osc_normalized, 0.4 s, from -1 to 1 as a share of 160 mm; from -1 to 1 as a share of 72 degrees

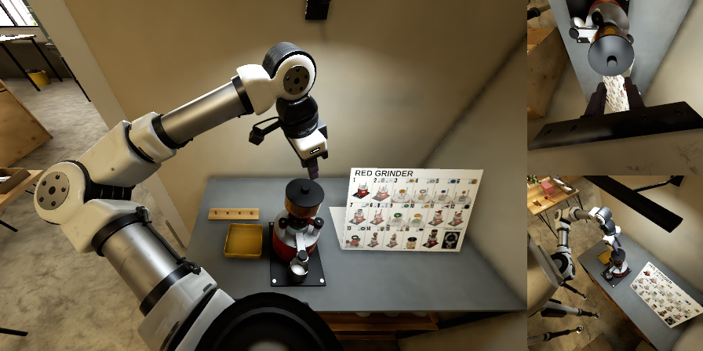R 587 -81 375, 14 -31 -94, 94 33 2, 33. Base. Head 4 44. Camera 252 5 664, 72 5 -69, 6 -100 0

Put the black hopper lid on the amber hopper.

[0.002, 0.001, 0.043, 0.000, 0.000, 0.000, 0.41, 0.000, 0.000, 0.000, 0.000, 0.000]
